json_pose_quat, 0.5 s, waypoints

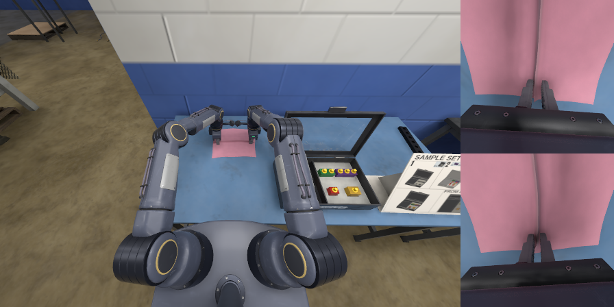R 662 -127 13, 0 0 -100, 100 2 0, 10. L 657 76 13, 0 0 -100, -100 -3 0, 14. Base. Head 0 54. Camera 46 0 743, 58 0 -81, 0 -100 0
{"right": {"position": [0.662, -0.127, 0.013], "rotation": [0.003, 0.699, 0.715, 0.000], "gripper": 0.010}, "left": {"position": [0.657, 0.076, 0.013], "rotation": [0.001, -0.718, 0.697, 0.001], "gripper": 0.014}, "base": [0.000, 0.000, 0.000], "head": [0.000, 0.949]}

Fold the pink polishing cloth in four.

{"right": {"position": [0.662, -0.127, 0.010], "gripper": 0.004}, "left": {"position": [0.656, 0.076, 0.010], "rotation": [0.002, -0.716, 0.698, 0.000], "gripper": 0.004}, "head": [-0.002, 0.948]}
